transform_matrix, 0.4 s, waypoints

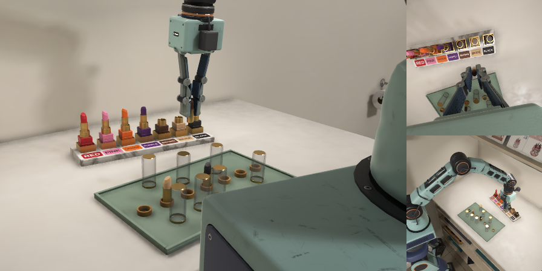R 643 -81 104, 7 2 -100, 19 -98 0, 14. Camera -92 263 328, 84 -43 -34, -44 -90 4
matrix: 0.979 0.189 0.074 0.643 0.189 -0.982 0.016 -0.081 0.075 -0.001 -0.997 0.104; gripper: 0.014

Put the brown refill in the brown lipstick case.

matrix: 0.978 0.189 0.085 0.708 0.188 -0.982 0.019 -0.046 0.087 -0.003 -0.996 0.105; gripper: 0.012
